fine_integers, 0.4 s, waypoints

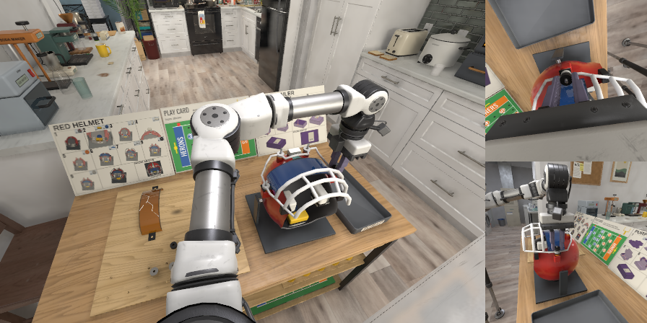R 529 -491 261, 0 0 -100, -99 16 0, 22. Base. Head -25 43. Camera 245 -36 702, 66 -31 -68, -43 -90 0
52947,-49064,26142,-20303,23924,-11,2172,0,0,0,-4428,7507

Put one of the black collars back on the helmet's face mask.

52940,-49063,25588,-20299,23928,-13,0,-5,-6,0,-4456,7504
